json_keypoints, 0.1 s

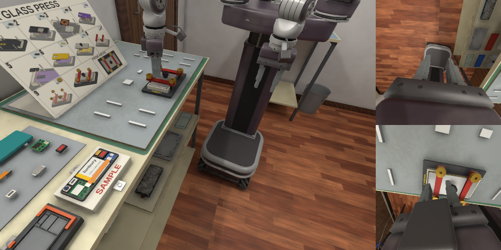R 480 -323 925, 1 0 -100, -88 -48 -1, 36. L 412 53 947, -1 -1 -100, 0 -100 1, 40. Base. Camera 1017 42 1253, -68 -28 -68, -43 90 6
{"right": {"points": [479.0, -323.4, 1044.9, 504.6, -309.6, 925.1, 455.3, -336.8, 924.6]}, "left": {"points": [412.6, 53.8, 1067.0, 411.5, 23.2, 947.2, 411.5, 82.9, 946.8]}, "base": [0.0, 0.0, 0.000]}

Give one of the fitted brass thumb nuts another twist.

{"right": {"points": [481.1, -344.1, 1043.4, 499.5, -321.8, 923.6, 465.4, -366.7, 923.2]}, "left": {"points": [412.7, 53.8, 1066.9, 411.5, 23.2, 947.1, 411.6, 82.9, 946.8]}, "base": [0.1, 0.0, 0.000]}
